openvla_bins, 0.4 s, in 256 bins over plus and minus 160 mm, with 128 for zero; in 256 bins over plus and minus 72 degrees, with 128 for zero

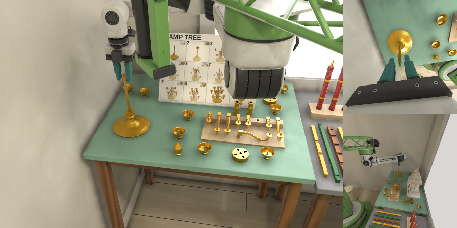R -170 -136 1110, 4 81 59, 98 8 -18, 28. Base. Camera 765, -4 -81 -59

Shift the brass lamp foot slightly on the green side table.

128 135 133 128 128 128 75 128 128 128
